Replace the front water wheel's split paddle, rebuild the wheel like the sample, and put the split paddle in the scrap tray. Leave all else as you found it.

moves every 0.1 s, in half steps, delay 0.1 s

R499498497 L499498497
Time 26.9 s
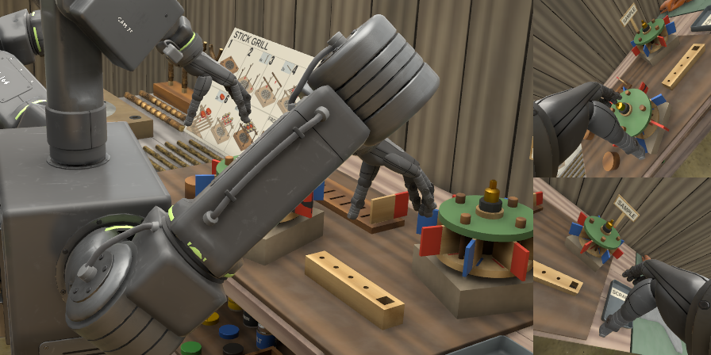C521 R548621534500600500595500532081t513490603i518589604m503590605r489590602l476588586e530555453 L485615613500600500405500468081t513510603i518411604m503410605r489410602l476412586e392585591

R499494497 L499492497
R499480497e499482502 L499480497e502482501
R499462497e499464502 L499462497e500466500
R498444496e500450500 L498446496e500450500
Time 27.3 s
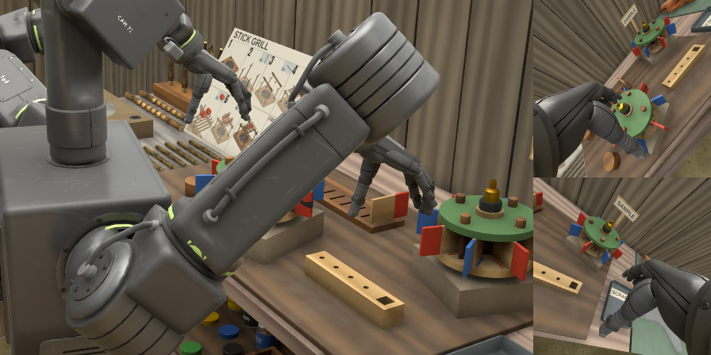C521 R548619534500600500595500532081t513490603i518589604m503590605r489590602l476588586e530554453 L486613613500600500405500468081t513510603i518411604m503410605r489410602l476412586e392585591

R498438496e500446500 L498438496e502448501
R498440496e500448500 L498438496e502448501
R498444499e499450502 L499444497e502450501
R498452499e501452503 L499450497e502452501
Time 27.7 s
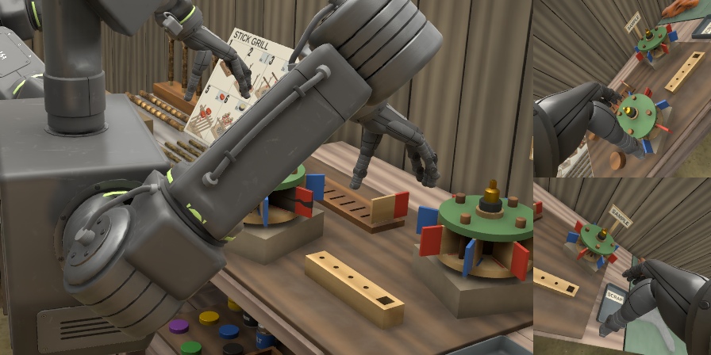C521 R548608534500600500595500532081t513490603i518589604m503590605r489590602l476588586e530545453 L485603613500600500405500468081t513510603i518411604m503410605r489410602l476412586e392576592

R498452499e501452503 L499450497e500452500
R499458497e502452504 L499456497e498452499
R498472496e502462504 L499470497e498460499
hold
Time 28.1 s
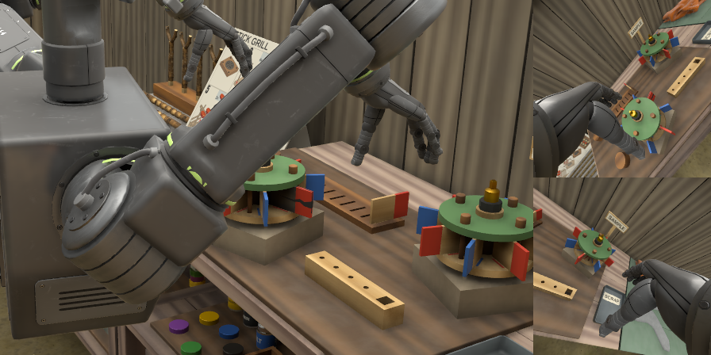C521 R548601534500600500595500532081t513490603i518589604m503590605r489590602l476588586e530537453 L485595613500600500405500468081t513510603i518411604m503410605r489410602l476412586e392568592

hold
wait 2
R499496497
L498498496
B501503502
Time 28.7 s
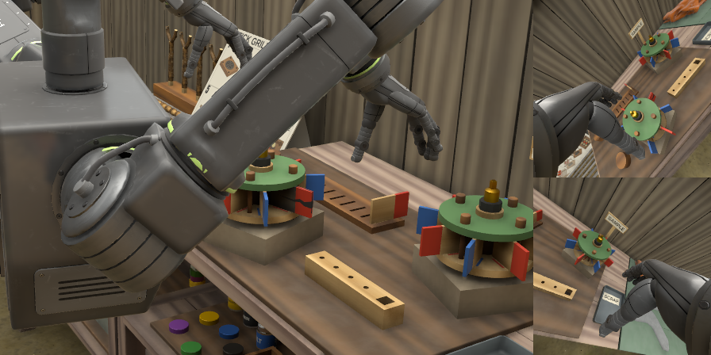C521 R548600534500600500595500532081t513490603i518589604m503590605r489590602l476588586e530534453 L486594613500600500405500468081t513510603i518411604m503410605r489410602l476412586e392565591

B502510508
B503520515
B504529522
B506538528
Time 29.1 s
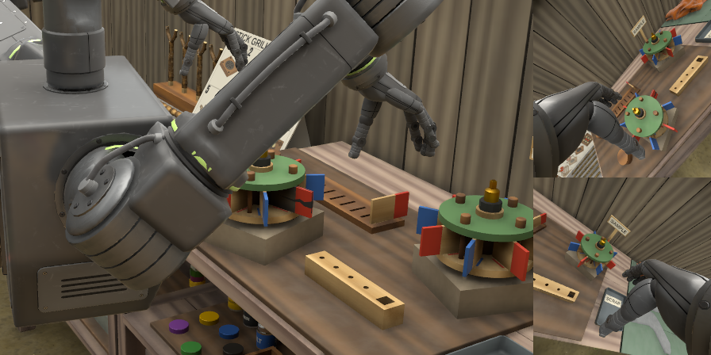C521 R547600539500600500594500534081t513490603i518589604m503590605r489590602l476588586e530534459 L482594616500600500406500466081t513510603i518411604m503410605r489410602l476412586e389565594

B507545534
B508552539
B508557542
B508560545
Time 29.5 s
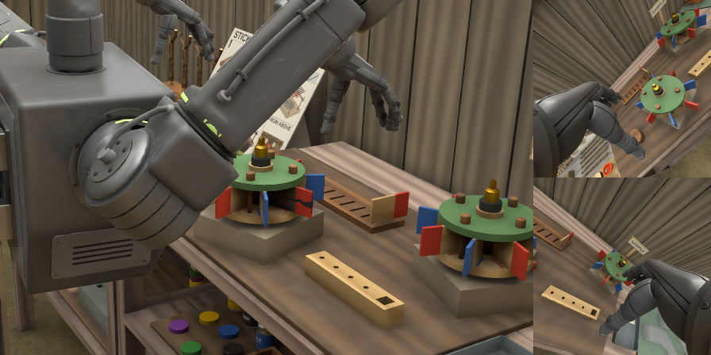C521 R537600568500600500591500542081t513490603i518589604m503590605r489590602l476588586e528534485 L466594639500600500410499457081t513510603i518411604m503410605r489410602l476412586e375565606

B508562547
B508562547
B508561546
B508558544
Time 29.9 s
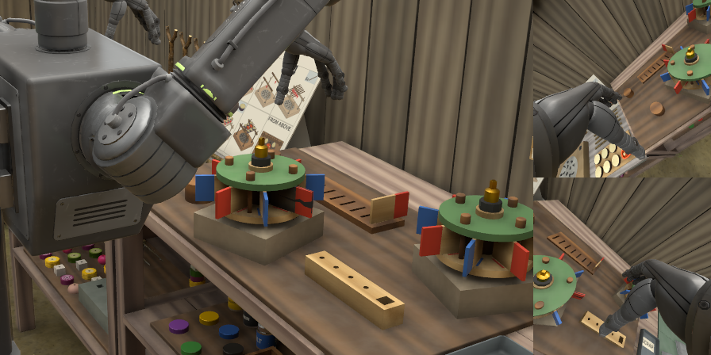C521 R517600609500600500583500555081t513490603i518589604m503590605r489590602l476588586e519534531 L436594669500600500417500444081t513510603i518411604m503410605r489410602l476412586e348565625

B508553540
B507547536
B506540531
B505533525
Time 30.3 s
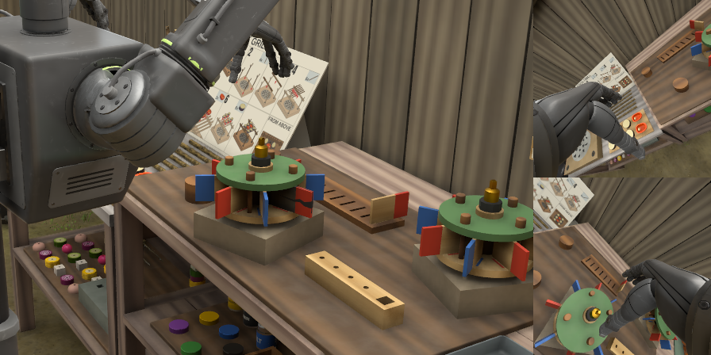C521 R499600636500600499577500564081t513490603i518589604m503590605r489590602l476588586e512534553 L412594687500600499423500436081t513510603i518411604m503410605r489410602l476412586e333565632

B504524518
B502514511
hold
hold
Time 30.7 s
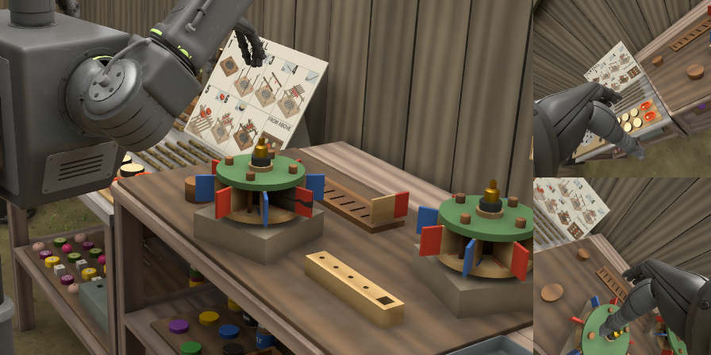C521 R488600650500600499573500568081t513490603i518589604m503590605r489590602l476588586e506534567 L399595696500600499427500432081t513510603i518411604m503410605r489410602l476412586e322565636

hold
hold
R496500502
hold
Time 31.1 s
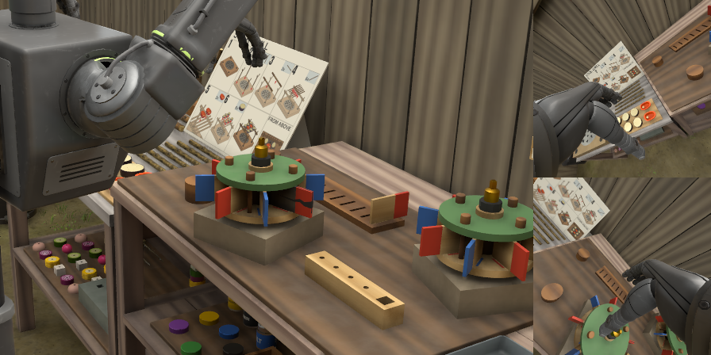C521 R489600648500600500573500568081t513490603i518589604m503590605r489590602l476588586e505534567 L399594694500600500427500432081t513510603i518411604m503410605r489410602l476412586e322565636

hold
hold
hold
hold
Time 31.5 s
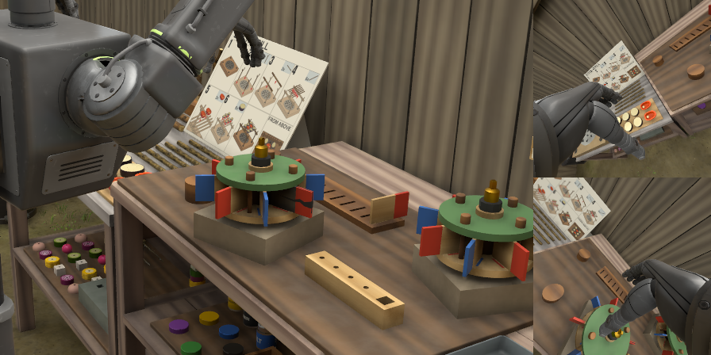C521 R488600649500600500573500568081t513490603i518589604m503590605r489590602l476588586e505534568 L399594695500600500427500432081t513510603i518411604m503410605r489410602l476412586e322565636

hold
hold
L502500497
L513508498496500495500e503512515
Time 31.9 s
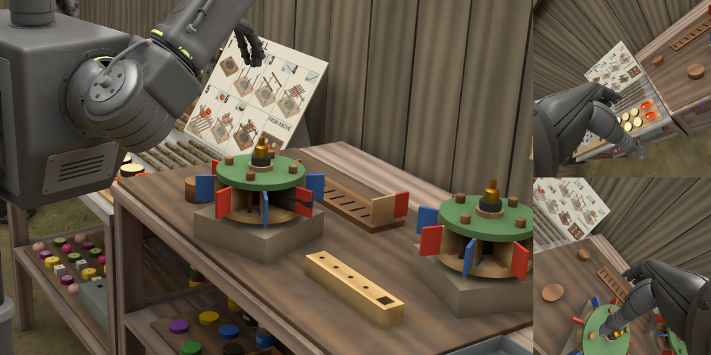C521 R489600649500600500573500568081t513490603i518589604m503590605r489590602l476588586e505534568 L399594695500600500427500432081t513510603i518411604m503410605r489410602l476412586e322565636

L531522502493498489500e506532534
L557538505486498480500e513548554
L587552506481498477500e524560574
L618560499476500474500e544574597
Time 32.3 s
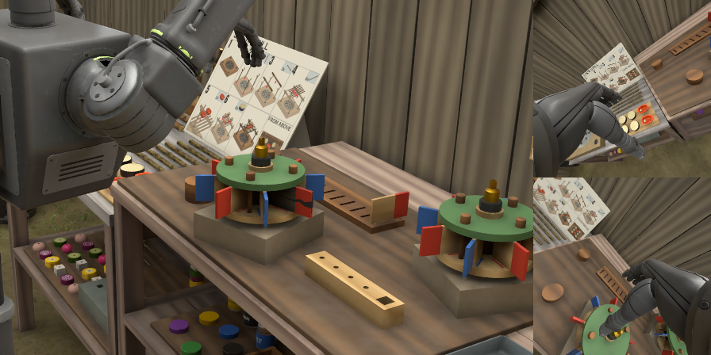C521 R489600649500600500573500568081t513490603i518589604m503590605r489590602l476588586e505534568 L404598695506600496427501431081t513510603i518411604m503410605r489410602l476412586e323569641

L650562485472502472500e565576611
L679556465473508475500e590568621
L700550442474512481500e617552622
Re500500500 L708540419478514485500e640530617
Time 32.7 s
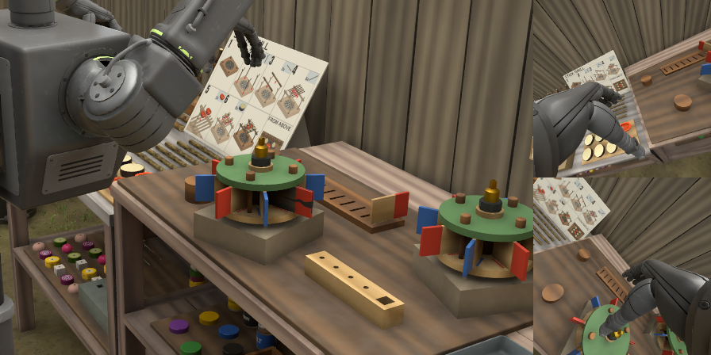C521 R489600649500600500573500568081t513490603i518589604m503590605r489590602l476588586e505534568 L428608694520596479427501432081t513510603i518411604m503410605r489410602l476412586e333581659

Re498500503 L704532398484516491500e657506604
L690522383495518497500e668476585
L665520378501518503500e667450563
L639520382509516505500e661438542
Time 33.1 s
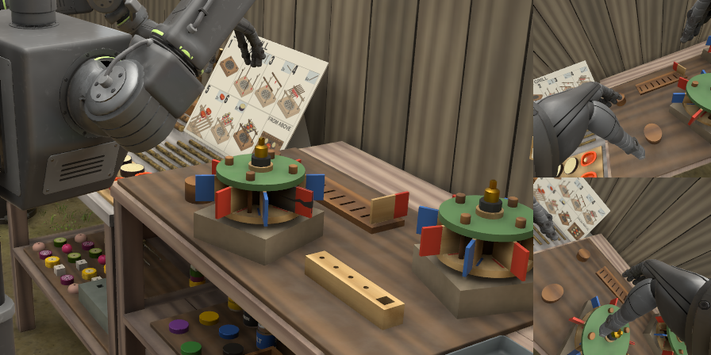C521 R489600649500600500573500568081t513490603i518589604m503590605r489590602l476588586e505534567 L463615678523592467421498439081t513510603i518411604m503410605r489410602l476412586e359584678

L609520394514512508500e642430522
L583520412517510507500e622428505
L559518433518508506500e598434494
L539514453514506504500e574444487
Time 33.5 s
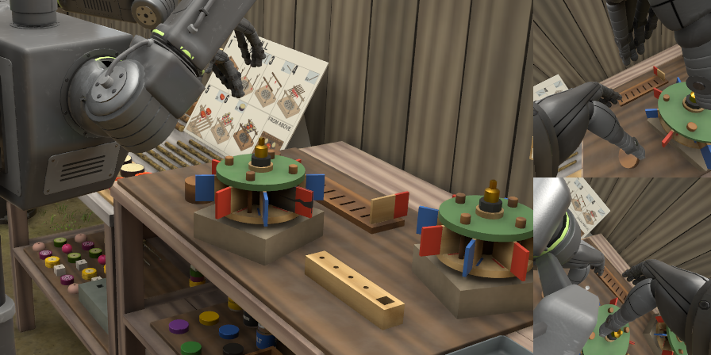C521 R489600649500600500573500568081t513490603i518589604m503590605r489590602l476588586e505534568 L484619660516594471416498446081t513510603i518411604m503410605r489410602l476412586e385573683

L522510469511504502500e548462488
hold
L504502493502500501500
hold
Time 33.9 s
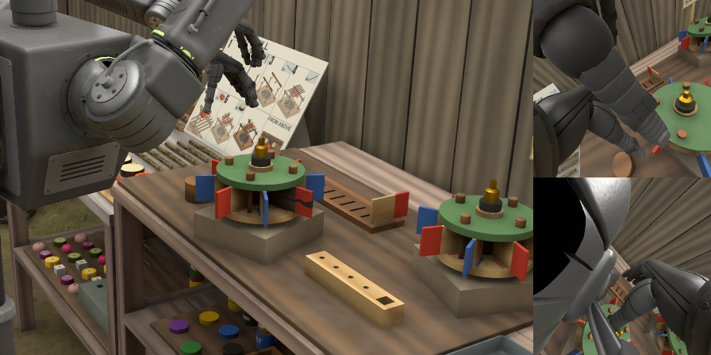C521 R489600649500600500573500568081t513490603i518589604m503590605r489590602l476588586e505534568 L489621654513597478414500449081t513510603i518411604m503410605r489410602l476412586e395565682

hold
L499498497
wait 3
L499496495
hold
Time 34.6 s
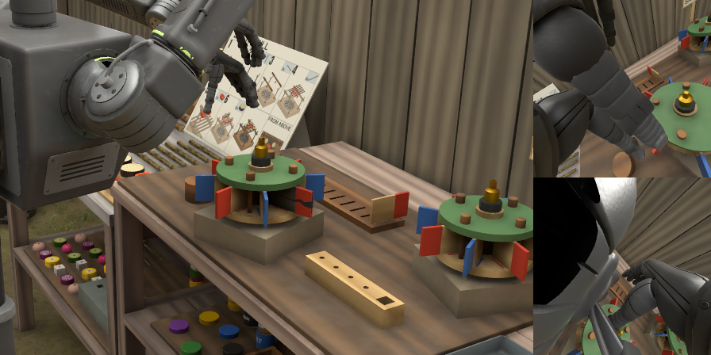C521 R489600649500600500573500568081t513490603i518589604m503590605r489590602l476588586e505534568 L490621654513597477414500448081t513510603i518411604m503410605r489410602l476412586e395564681

hold
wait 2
R500500496
R501504491500504507500
R503510483499510518500e515506490
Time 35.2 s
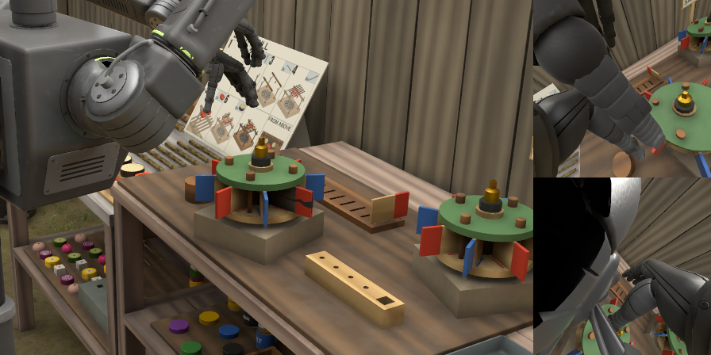C521 R489600649500600500573500568081t513490603i518589604m503590605r489590602l476588586e505534568 L489621654513597477414500448081t513510603i518411604m503410605r489410602l476412586e395564681

R504518472495518532500e523508483
R503526463495526545500e531510474
R500530456494536559500e541516466
R497528450493546572500e548520456
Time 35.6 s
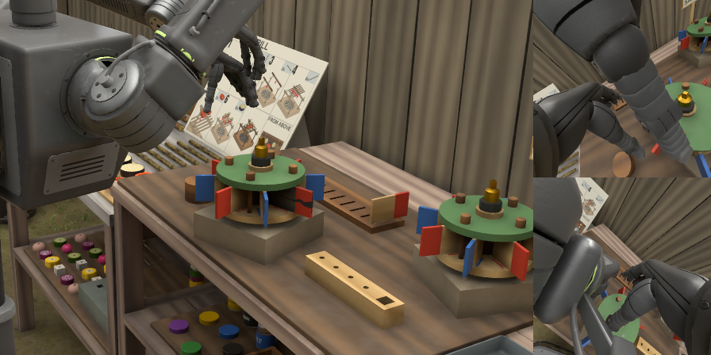C521 R488604645480598499579517559081t513490603i518589604m503590605r489590602l476588586e508535565 L489621654513597477414500448081t513510603i518411604m503410605r489410602l476412586e395564681

R493524448492556586500e555526449
R492514449493568597500e559530437
R494504455494578607500e561538429
R493484473494596619500e560544424
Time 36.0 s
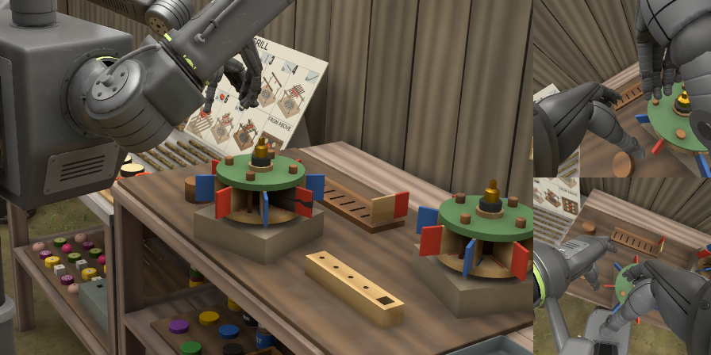C521 R485607636430570515571566525081t513490603i518589604m503590605r489590602l476588586e520540553 L490621654513597477414500448081t513510603i518411604m503410605r489410602l476412586e395564681

R487458502494616630500e554548430
R488436530487634638500
R498422547476644646500
R520424546466646656500
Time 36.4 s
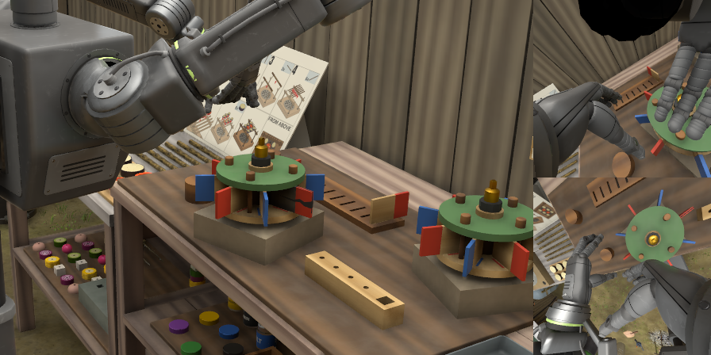C521 R483598639424517563516598492081t513490603i518589604m503590605r489590602l476588586e526545543 L490621653513597477414500448081t513510603i518411604m503410605r489410602l476412586e395564681

R545434538457644667500
R568454523453640674500
R581478507450634679500
R587504490452630680500e521544459
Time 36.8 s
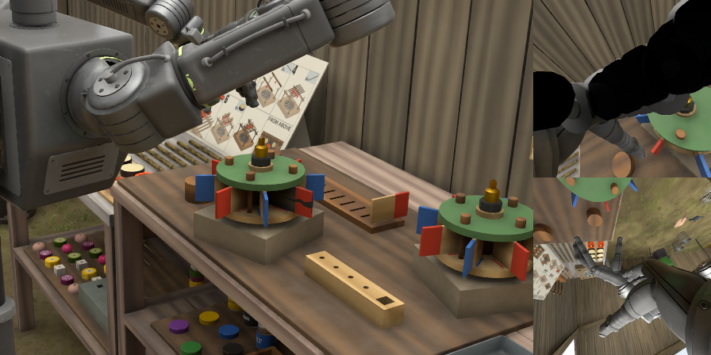C521 R494587647499498600420560500081t513490603i518589604m503590605r489590602l476588586e531551536 L490621654513597477414500448081t513510603i518411604m503410605r489410602l476412586e395564681

R585528473456626677500e518542460
R579546455460624673500e515538462
R569560440467620666500e512534463
R557570429471618654500e511532465
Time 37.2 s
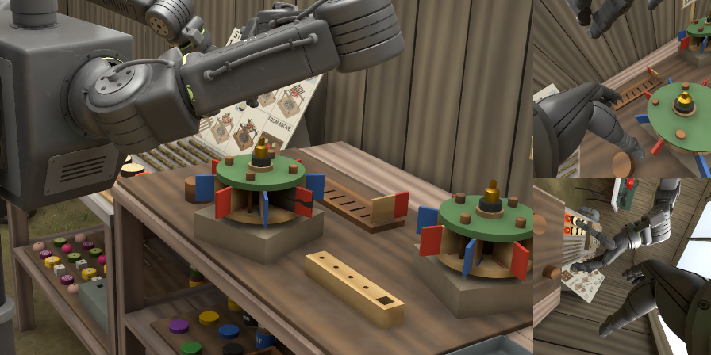C521 R512595640543559568436467570081t513490603i518589604m503590605r489590602l476588586e534559527 L490621654513597477414500448081t513510603i518411604m503410605r489410602l476412586e395564681

R546574420476616638500e507528467
R533574415478612623500e506524469
R523570412480606606500e503522474
R513562413481598589500
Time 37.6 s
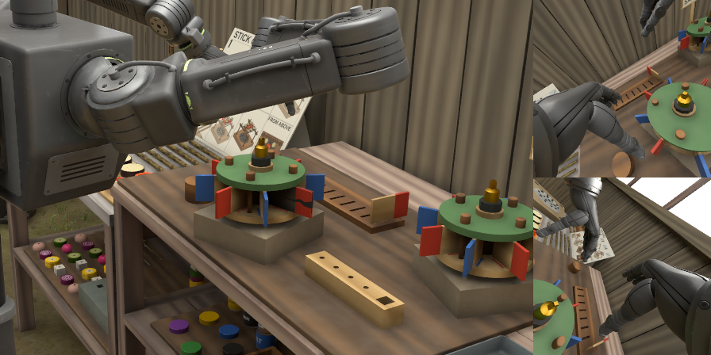C521 R518608627520590538516459590081t513490603i518589604m503590605r489590602l476588586e535563522 L490621654513597477414500448081t513510603i518411604m503410605r489410602l476412586e395564681

R508556417481588572500
R503546426483578557500
R500538436486566545500
R498528448488552532500
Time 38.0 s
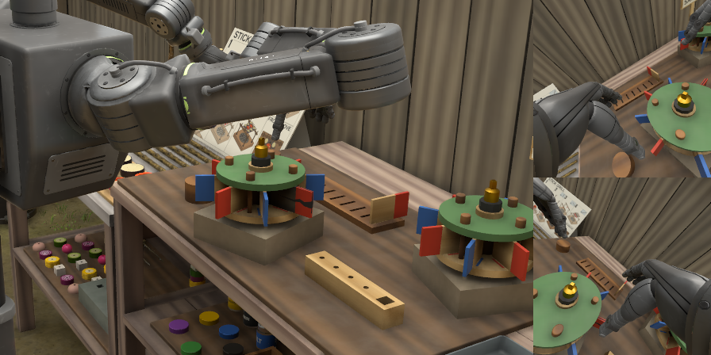C521 R519617613494597525572487568081t513490603i518589604m503590605r489590602l476588586e536567517 L490621653513597477414500448081t513510603i518411604m503410605r489410602l476412586e395564681

R497518461491536520500
R498508476494520510500
R497502489497508505500
R498500496
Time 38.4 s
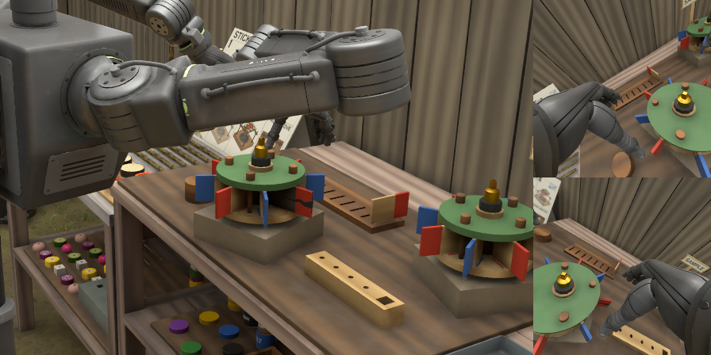C521 R518621606487597522585499552081t513490603i518589604m503590605r489590602l476588586e536568516 L490621653513597477414500448081t513510603i518411604m503410605r489410602l476412586e395564681

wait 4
R497498498
hold
hold
hold
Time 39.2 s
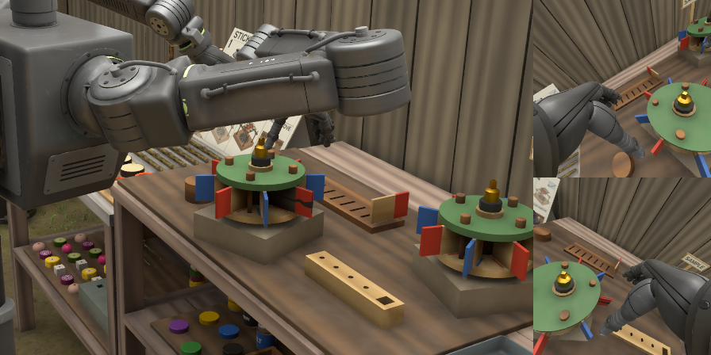C521 R518621606486597522586500552081t513490603i518589604m503590605r489590602l476588586e536568516 L490621653513597477414500448081t513510603i518411604m503410605r489410602l476412586e395564681

R498498499
Li499500500m500508500r500503501
Li497500500m500529494r500520500l501510505
Li496500500m501546476r501549484l504536503
Li496500500m502542464r502551462l506553484
Lm503523467r502533458l505542462
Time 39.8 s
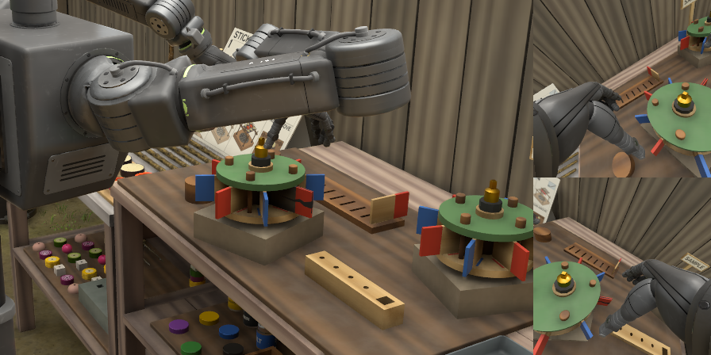C521 R518621606486597522586500552081t513490603i518589604m503590605r489590602l476588586e536568516 L490621653513597477414500448067t513510603i514411604m503450591r490447596l479437592e395564681

Lm502507482l502519463
Lm500502493l500502479
Lm500501495r500500497l500499493
Lr500499496
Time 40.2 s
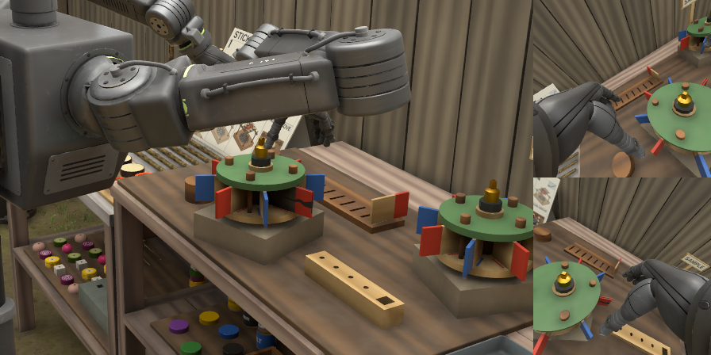C521 R518621606486597522586500552081t513490603i518589604m503590605r489590602l476588586e536568516 L490621653513597478414500448060t513511603i513412604m505463565r492467560l482468552e395564681

Ri499500500m500492500r500497501 Lm500500498
Ri497500500m500471494r500480500l501490505
Ri496500500m501453476r501451484l504464503
Ri496500500m502458464r502449462l506447484
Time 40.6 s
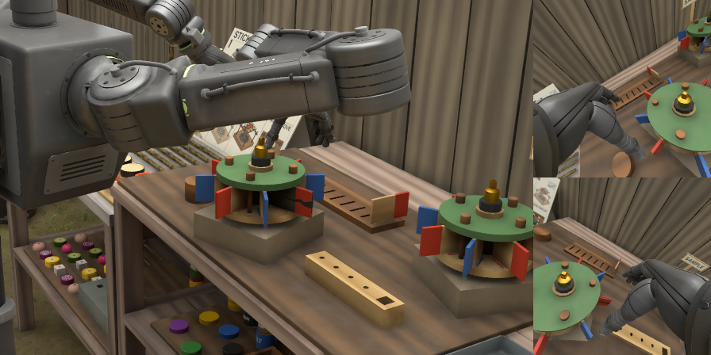C521 R518621606486597522586500552081t513490603i517589604m503579605r489584603l477586587e536568516 L490621653513597477414500448060t513511603i513412604m505464562r492466556l482467551e395564681

Rm502477467r502468456l505457462
Rr501491469l502481464
Rm500498493l500499480
Rm500499496r500500496l500502494
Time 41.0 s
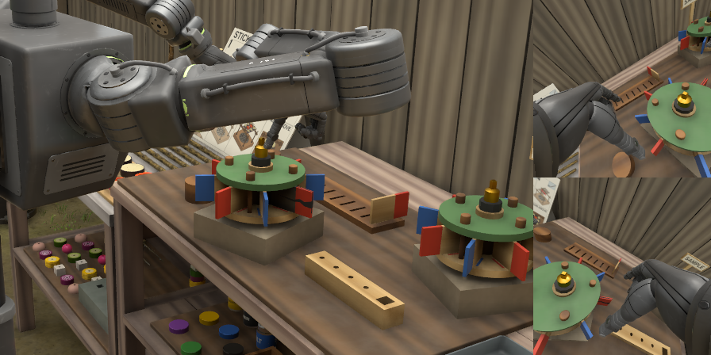C521 R518621606486597522586500552061t513489603i513588604m505537567r491534560l482531558e536568516 L490621653513597477414500448060t513511603i513412604m505464562r492466556l482467551e395564681

R494500506498498499500t500503501i500496501m500500497l500500496 L499500497500502500500t500496501i500504501
R481504526494492494500t500509501i500490501e502480549 L501504494498506499500t500491501i500510501
R468506548488486489500t500511501i500488501e500458585 L503510490497512498500t500488501i500512501
R460508562485480487500t500512500i500491499e491446608 L506512490497514498500t500487500i500509499
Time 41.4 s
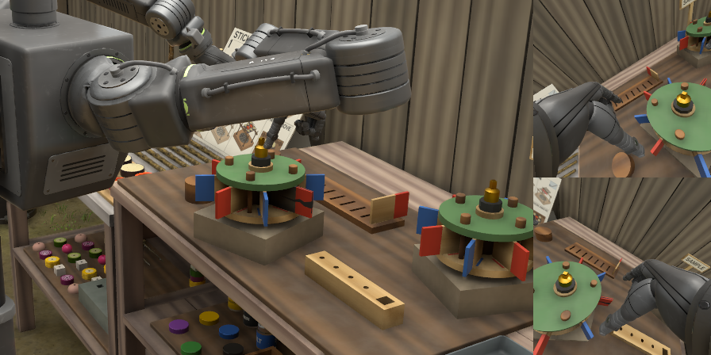C521 R517621607487597521585500553054t513493604i513582606m505537563r491534556l482533550e536567518 L490621653513597477414500449053t513507604i513418606m505464562r492466556l482467551e395564682

R457508567483478486500t500507501i500498500e487452610 L506514490495516497500t500488500i500509499
R458510566483478486500t501520499i501483499m500500498r500500498l501501499e482464607 L504512489495516497500t500488500i500510500
R457510563483478486500t500504500i500497500m500500499r500500499l501500500e472460609 L505512487495516497500t500487500i500512500
R457510563485480487500t500514499i501486499e463460604 L506512485495516497500t500489500i500512500
